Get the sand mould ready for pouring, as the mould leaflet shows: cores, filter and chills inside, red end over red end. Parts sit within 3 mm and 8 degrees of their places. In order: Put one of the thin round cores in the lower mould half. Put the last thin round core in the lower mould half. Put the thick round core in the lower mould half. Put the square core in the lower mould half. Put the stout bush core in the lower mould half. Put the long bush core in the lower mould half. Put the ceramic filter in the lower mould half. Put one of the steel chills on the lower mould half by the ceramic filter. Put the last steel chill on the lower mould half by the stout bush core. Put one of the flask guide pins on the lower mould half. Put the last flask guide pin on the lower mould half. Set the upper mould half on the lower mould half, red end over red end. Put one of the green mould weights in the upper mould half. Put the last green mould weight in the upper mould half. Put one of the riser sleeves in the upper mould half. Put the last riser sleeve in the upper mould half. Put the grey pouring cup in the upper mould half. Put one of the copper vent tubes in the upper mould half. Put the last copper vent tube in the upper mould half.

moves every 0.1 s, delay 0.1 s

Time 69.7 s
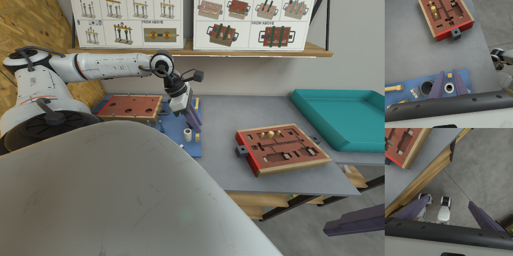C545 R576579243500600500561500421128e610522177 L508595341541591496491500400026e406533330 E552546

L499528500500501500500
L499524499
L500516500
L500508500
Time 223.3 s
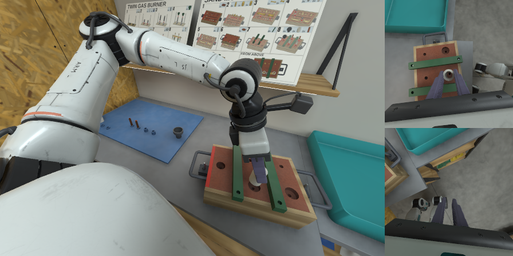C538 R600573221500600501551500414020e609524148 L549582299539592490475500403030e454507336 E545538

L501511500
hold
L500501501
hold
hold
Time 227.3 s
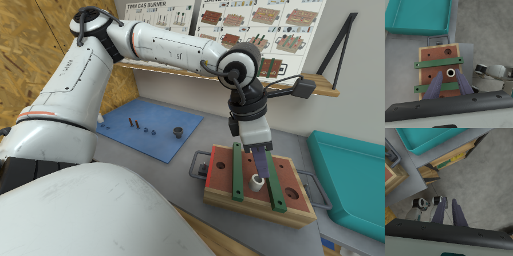C538 R600573221500600501551501414020e608524148 L546572302541591492480500402041e451505335 E545538

L461477526499484498500
L457490529499482498500
L454499531500481499500
L454504532501481499500
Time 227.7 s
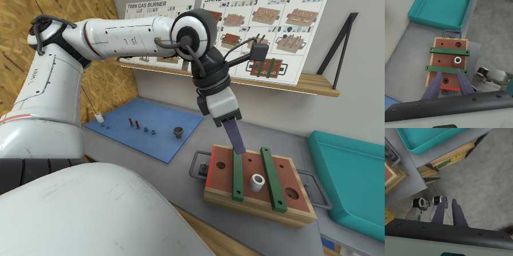C538 R600573221500600501551501414020e609524148 L530563313545589501503500400044e430509333 E545538

L453507531501481498500
L453509531501481498500
L453509532501481499500
L453508532501481499500
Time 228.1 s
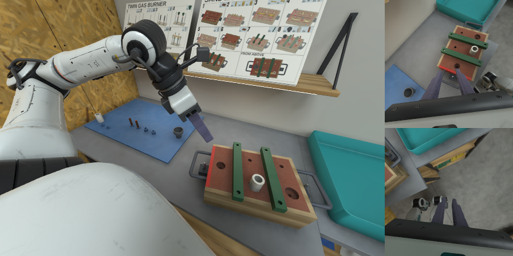C538 R600573221500600501551501414020e609524148 L509566327546587515531500405044e409527328 E545538

L452508532501481499500
L452508532501480499500e481548477
L452508531502480500500e484543476
L452508531502481500500e485536473
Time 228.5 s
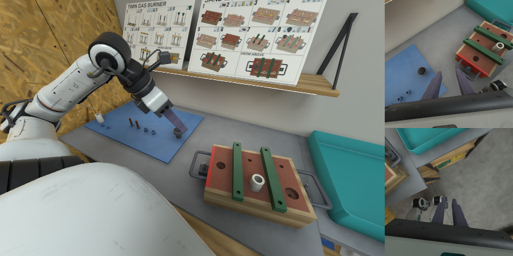C538 R600573221500600501551501414020e609525148 L489569340543586528557499418044e397549318 E545538

L450509532502481500500
L450508532502480499500e487522470
L450508532502480500500
L450507532502480500500e488508472
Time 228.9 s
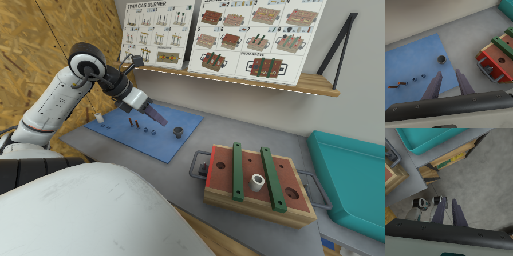C538 R600573221500600501551501414020e609524148 L467572353535584541577499437044e391563305 E545538

L450507532503480500500e490506474
L450507531503481500500e493508478
L450507531503481500500e496508483
L450507531503481500500e497507486
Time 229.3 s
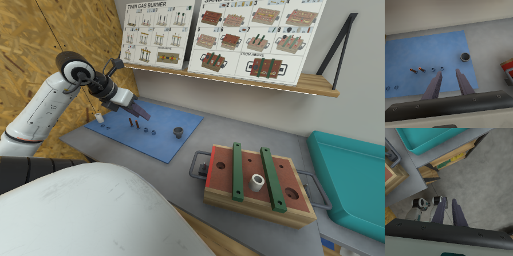C538 R600574221500600501551501414020e609525148 L446575367523582552592499461044e387567294 E545538

L449507531503480500500e498504490
L449507530503480501500e498502493
L449507530503481501500e499500496
L449507530503481501500e499499498
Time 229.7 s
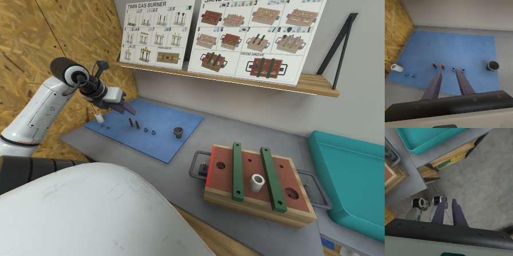C538 R600573221500600501551501414020e609524148 L424578380507580559599499488044e386569290 E545538

L449507530503480501500e499498501
L449507529503480501500e500497505
L449507529503481501500e501496508
L449506529504481502500e501493510
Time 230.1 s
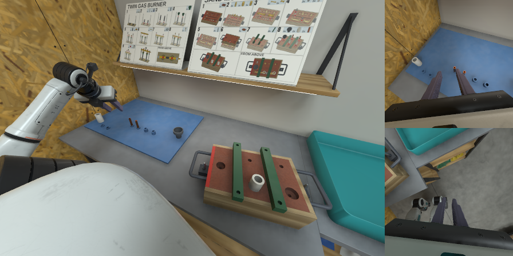C538 R600573221500600501551501414020e609524148 L402582392490578562599499517044e386568290 E545538

L449506529504481502500e502492513
L450507528503481502500e503490516
L449507528503481502500e504488519
L450508528503481502500e505485521
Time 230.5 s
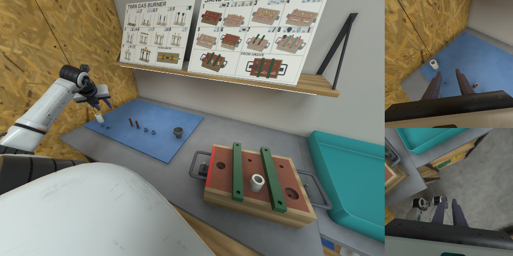C538 R600573221500600501551501414020e609525148 L380585404472576559590500544044e387565296 E545538

L451509527503481502500e507483524
L454513526503483503500e509483525
L459516523502485503500e511483524
L471517516502489502500
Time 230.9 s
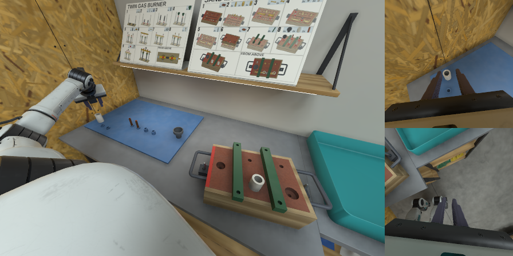C538 R600573221500600501551501414020e609524148 L360591415456574551575500566044e390558306 E545538

L484515509502494502500
L494509504
hold
L500499500
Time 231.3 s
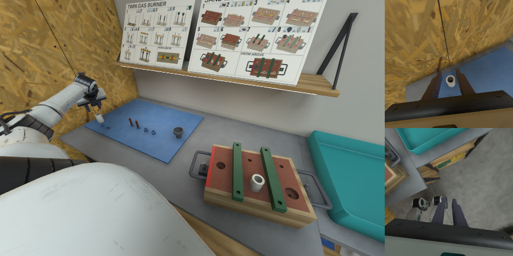C538 R600573221500600501551501414020e609524148 L354596419450572548569500572044e393554311 E545538

hold
hold
hold
L501507500
L501515500
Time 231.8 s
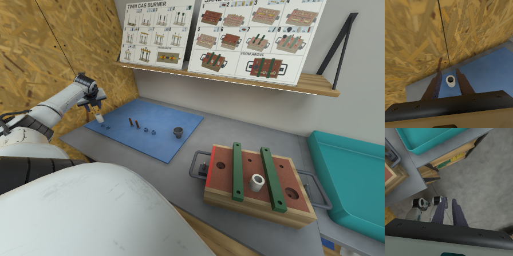C538 R600573221500600501551501414020e609524148 L353596419450572548570500572044e393554311 E545538

L501522500
L501525499
L500522499
L500515499
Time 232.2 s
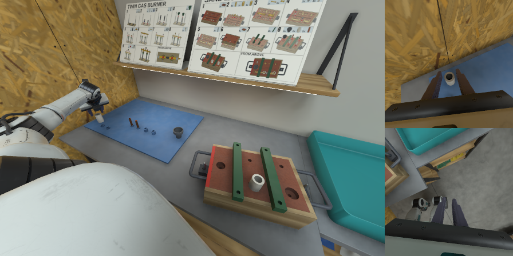C538 R600573221500600501551501414020e609524148 L354604419450572548570500572044e392555311 E545538

L501507500
hold
L500500500
L500500500500500500460
L500500500500500500460
L500500500500500500460
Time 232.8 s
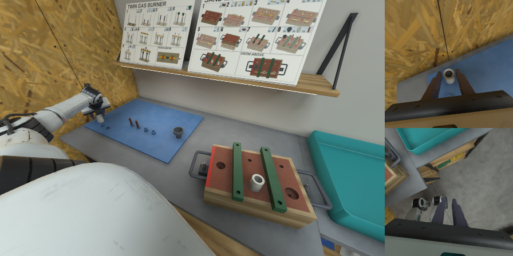C538 R600573221500600501551501414020e609524148 L354608418450572548570500572044e392555311 E545538

hold
hold
L500500500500500500470
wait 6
L503493499500501500500
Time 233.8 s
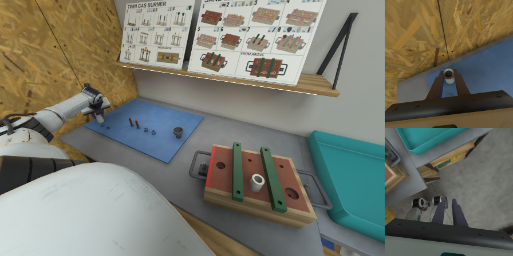C538 R600573221500600501551501414020e609524148 L354608418450572548570500572030e392555311 E545538

L509486496501503501500
L522483489503507503500
L534483484505510505500
L542482481507512506500
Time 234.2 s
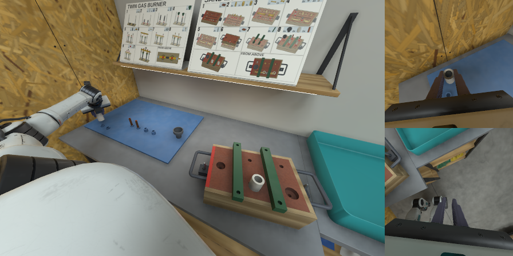C538 R600573221500600501551501414020e609524148 L359604416452570553574500568030e390558305 E545538

L546482479507514505500e488515463
L548482478506515504500e491514465
L548482478505515503500e494511470
L549484478501515500500
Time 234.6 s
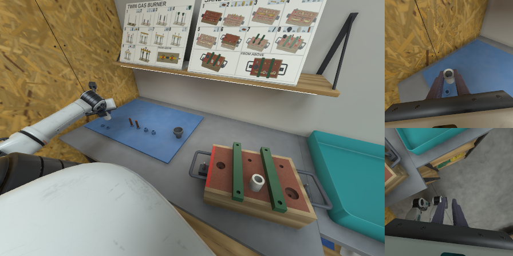C538 R600573221500600500551501414020e609524148 L378595407458560569586500552030e384564289 E545538

L549485477497516498500
L549485476493517497500e496495490
L548485476491517497500e497494496
L548486476490517498500e498493501
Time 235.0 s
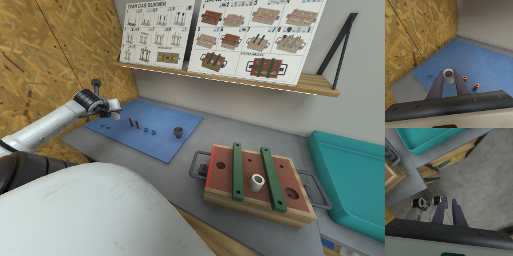C538 R600573221500600501551501414020e609524148 L399588397476562575595500531030e382564281 E545538

L548486475490517498500e499492506
L548485475490517499500e500492511
L548485474490517499500e501492514
L549486474491517500500e501491516
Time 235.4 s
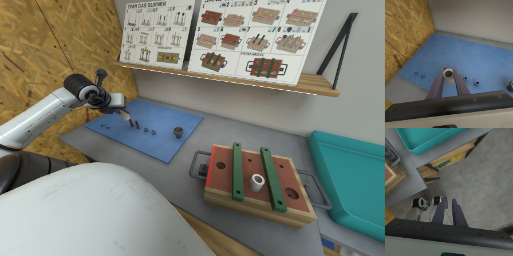C538 R600573221500600500551501414020e609524148 L419581386495572569600501506030e381561283 E545538

L550487473493518500500e503494517
L551488473494518500500e504494519
L551488473495518500500e505492521
L551489473495518501500e506490524
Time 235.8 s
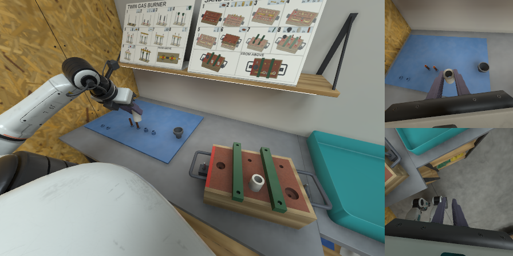C538 R600573221500600501551501414020e609524148 L440575374512579561598500480030e383558290 E545538

L550488472496518501500e509487526
L550488472496518501500e511487529
L549488472496518501500e512485530
L549488472496517501500e517480533
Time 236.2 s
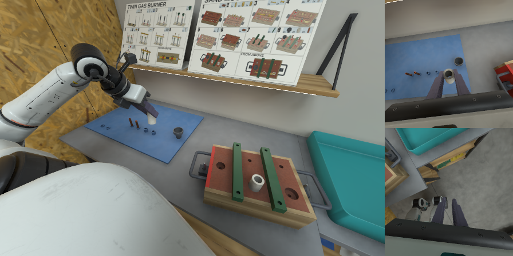C538 R600574221500600501551501414020e609525148 L462570362525582551589501455030e386553301 E545538

L549488472497517501500e520479533
L549488473497518501500e523478533
L548490472497518502500
L549491473498518501500
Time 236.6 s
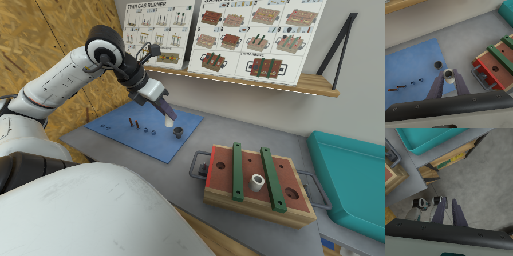C538 R600573221500600501551501414020e609524148 L483565350534585539575500434030e395544316 E545538

L550494474499518500500
L550497475500519498500
L550500477501519497500
L549503479502519496500
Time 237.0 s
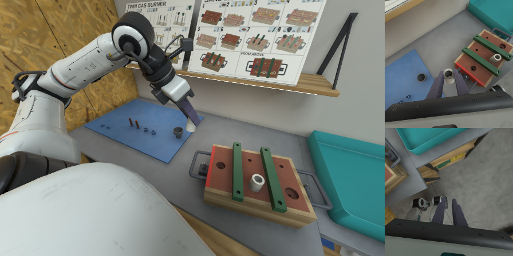C538 R600573221500600501551501414020e609524148 L505562338542586527554500416030e408533328 E545538

L548505480502518495500e523489513
L548506481502518493500e521490510
L547507481502518493500e522495511
L546508482501518493500e525499511
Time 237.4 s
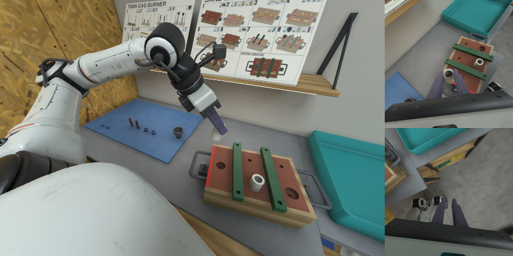C538 R600573221500600501551501414020e609524148 L526564329554583516529500404030e419528335 E545538

L547508482500518493500
L547508482500517492500
L546508481500517492500
L545508481500517493500
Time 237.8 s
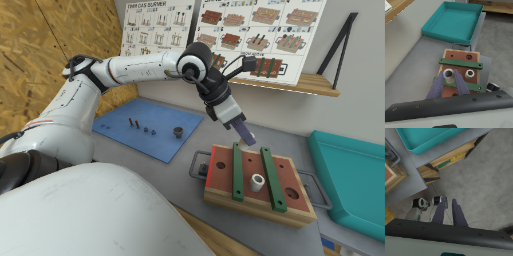C538 R600573221500600501551501414020e609524148 L547568321563577501502499400030e432527340 E545538

L545509480500517493500e535504507
L541514474500513495500
L535519467500509497500
L527523463
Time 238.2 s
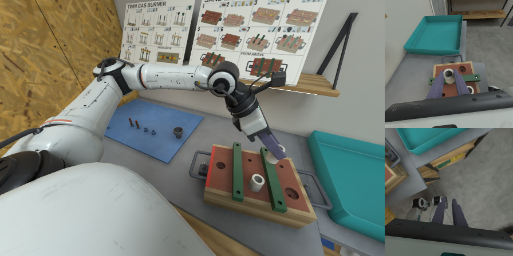C538 R600573221500600501551501414020e609524148 L566572310568572484478499402030e449529343 E545538

L520525464500501500500
L512522475
L505518487
L501510495500499500500
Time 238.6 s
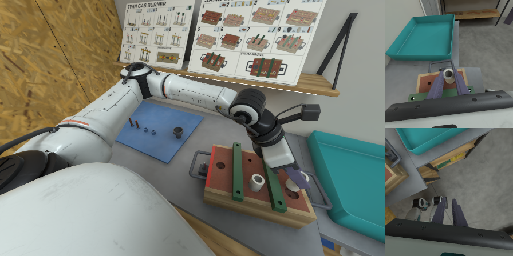C538 R600573221500600501551501414020e608524149 L575583296567572482474500403030e463532343 E545538

L500504499
hold
hold
hold
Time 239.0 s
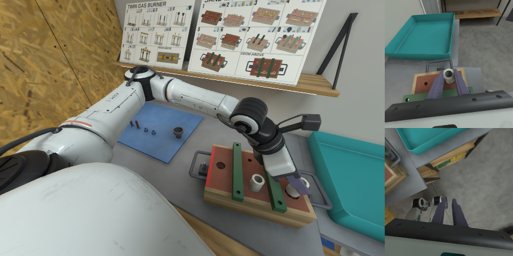C538 R600573221500600501551501414020e609524148 L576585294567572482475500403030e465533343 E545538

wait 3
L500500499
L500502498
L500504498
L500505499
L500505500
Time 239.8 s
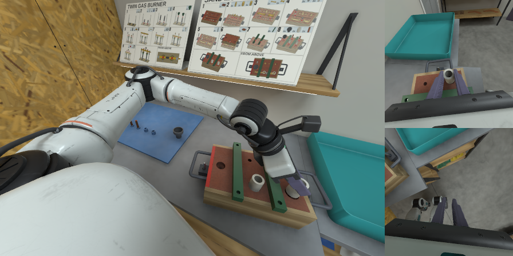C538 R600573221500600501551501414020e609524148 L576586294567572483475500403030e465534343 E545538

L500505500e500498500
L500505500
L500504500
L500504500
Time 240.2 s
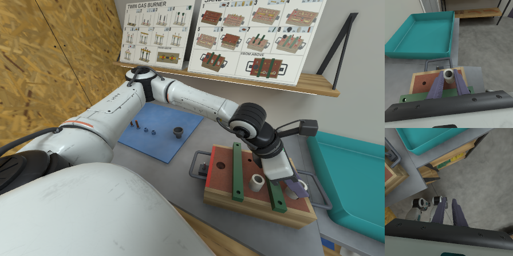C538 R600573221500600501551501414020e609524148 L576588294567572483475500403030e465534343 E545538

L500505500
L500505500
L500504500
hold
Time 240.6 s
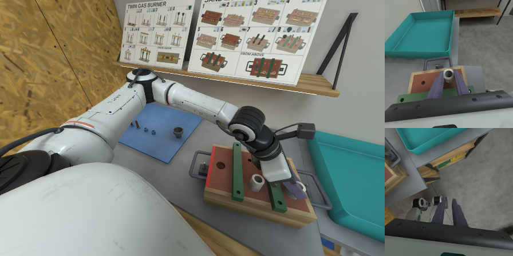C538 R600573221500600501551501414020e609524148 L576590294567572483475500403030e465535343 E545538

hold
L499501500500500500511
hold
hold
L500501500
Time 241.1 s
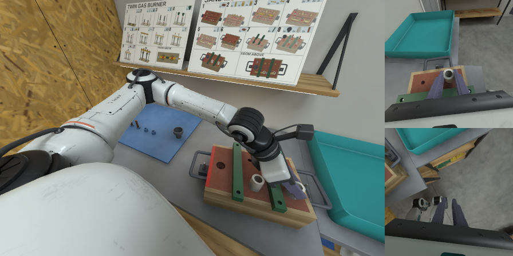C538 R600573221500600501551501414020e609524148 L576590294568572483475500403030e465535343 E545538

hold
hold
L501495501
L501487501
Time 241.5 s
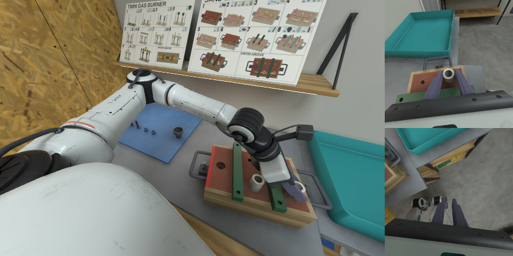C538 R600573221500600501551501414020e609524148 L576591294567572483475500403041e465535343 E545538

L499478503
L496472505
L487473512501501501500
L474480523501502503500
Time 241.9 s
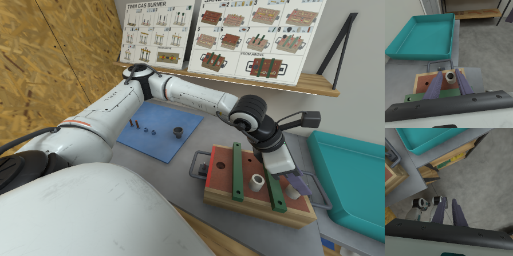C538 R600573221500600501551501414020e609524148 L575582295568572483475500403041e463531343 E545538

L465490533501503504524
L461498537501504504500
L460505537501503505500e458504496
L460509537501503505500
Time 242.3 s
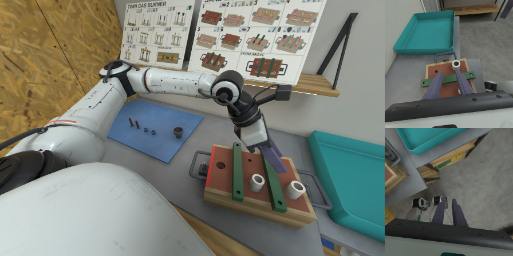C538 R600573221500600501551501414020e609524148 L561577308563575481471500404045e447531343 E545538

L460510537502503505500
L459511538502503505500
L460511538502503505500
L460511537501504505500
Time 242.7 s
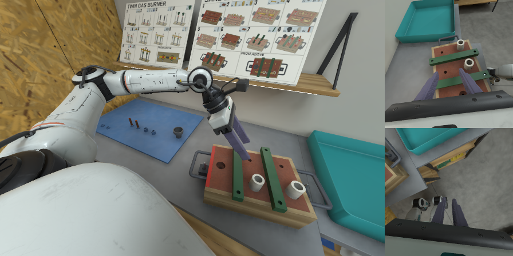C538 R600573221500600501551501414020e609524148 L543580324557580480467500406065e430534340 E545538

L460511537501503505500
L460511537502503505500
L460511537502503505500
L460511538502503504500
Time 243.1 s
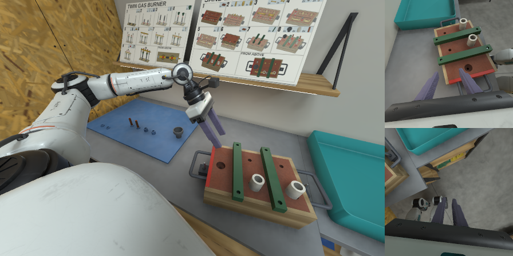C538 R600573221500600501551501414020e609524148 L526585340551583479462500407065e419537335 E545538

L460511537502503504500e488500492
L460511537503503505500e492498495
L460510537503503505500
L460511537502503505500
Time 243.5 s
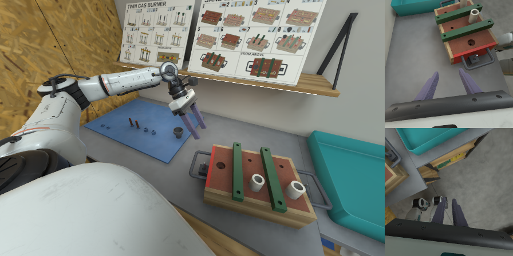C538 R600573221500600501551501414020e609524148 L508590357545587479458500409065e414538332 E545538

L460511537502503505500
L462510536502503504500
L468509530502503504500
L477507522502502503500
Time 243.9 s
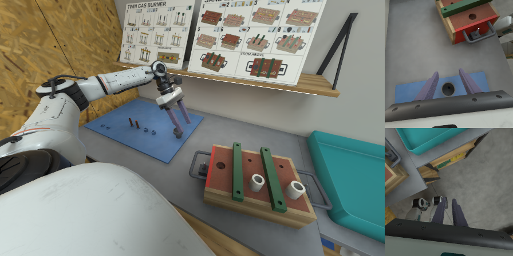C538 R600573221500600501551501414020e609524148 L491594373539590479453500412065e413539332 E545538

L486504513502501502500
L494502506
hold
L501500500
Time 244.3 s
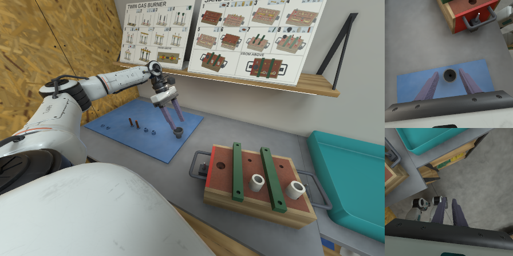C538 R600573221500600501551501414020e609524148 L484596379536591480451500413065e414539333 E545538

hold
hold
hold
L500506500
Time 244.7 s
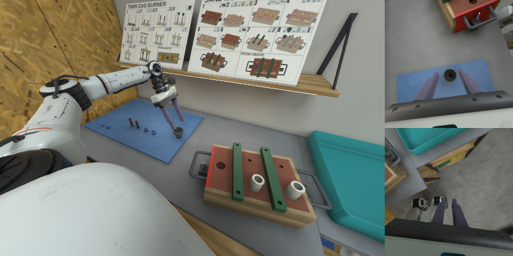C538 R600573221500600501551501414020e609524148 L484596379536591480452500413065e414539333 E545538

L500514499
L500521499
L500524500
L500520500
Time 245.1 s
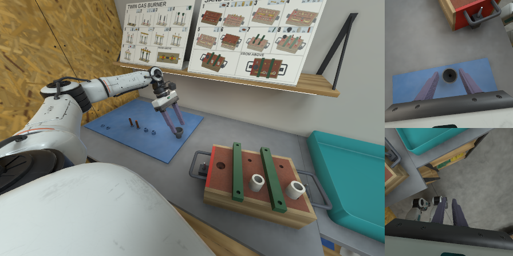C538 R600573221500600501551501414020e609524148 L484603379536591480452500413065e414540333 E545538

L500514500
L500507500
hold
hold
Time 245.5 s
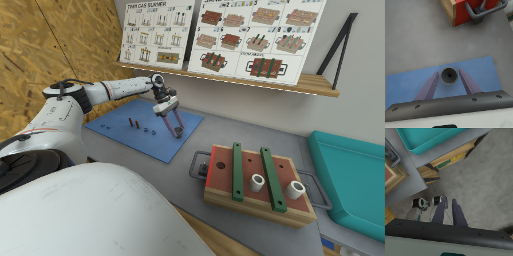C538 R600573221500600501551501414020e609524148 L484608379536591480452500413065e414541333 E545538

L499500500500500500460
L500500500500500500460
L500500500500500500460
hold
L500499500500500500460
L500500500500500500490
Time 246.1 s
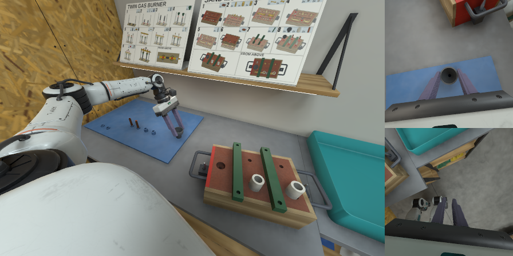C538 R600573221500600501551501414020e609524148 L484608379536591480452500413052e414541333 E545538

L500500500500500500490
L500500500500500500490
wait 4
L501490500
L502479498
L507468491
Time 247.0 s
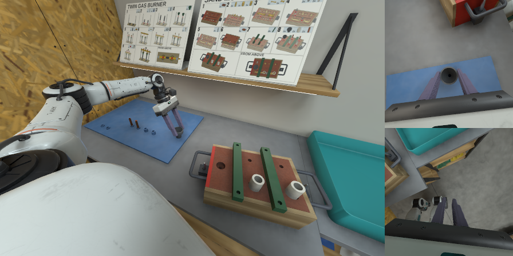C538 R600573221500600501551501414020e609524148 L484607379536591480452500412052e414541332 E545538

L513462482
L520464472
L525471464
L529479460e500494499
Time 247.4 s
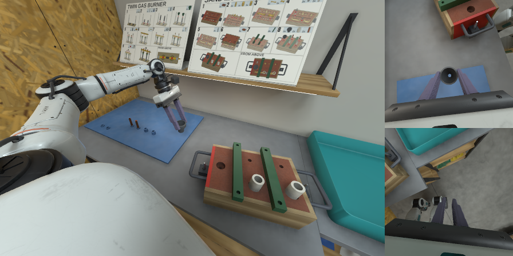C538 R600573221500600501551501414020e609524148 L489592372536592481452501412052e412539332 E545538

L530485458e502494500
L531489457
L531491456
L531493456499501500500
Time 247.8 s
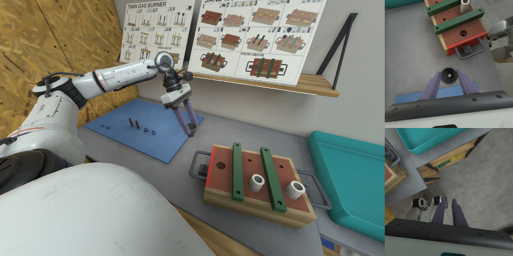C538 R600574221500600500551501414020e609525148 L502585353535592481452501412052e413537332 E545538

L531494456
L531495457
L531497457e519491509
L529500459
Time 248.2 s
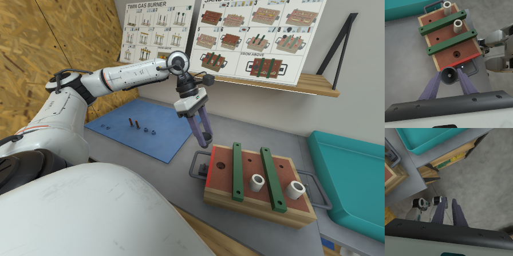C538 R600573221500600501551501414020e609524148 L516582334535592481451500413052e420535336 E545538

L526502463
L518507475
L509510487
L503507496
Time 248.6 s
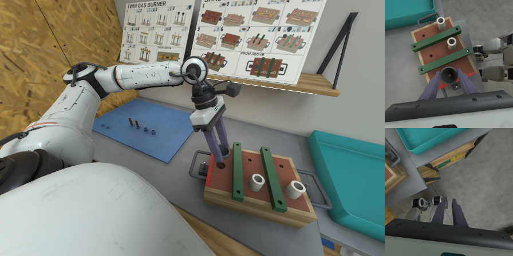C538 R600573221500600501551501414020e608524149 L527583319535592481451500413052e429532339 E545538

hold
hold
hold
hold
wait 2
